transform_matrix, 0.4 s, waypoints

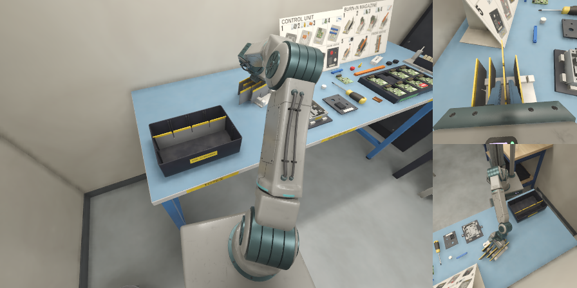R 721 -270 70, 30 -59 -75, -89 -46 0, 16. Camera -2 134 563, 61 -13 -78, -21 -98 0
matrix: 0.346 -0.890 0.297 0.721 -0.668 -0.456 -0.588 -0.270 0.659 0.005 -0.753 0.070; gripper: 0.016

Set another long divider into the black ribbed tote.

matrix: 0.339 -0.894 0.292 0.721 -0.672 -0.447 -0.590 -0.271 0.658 0.004 -0.753 0.070; gripper: 0.000
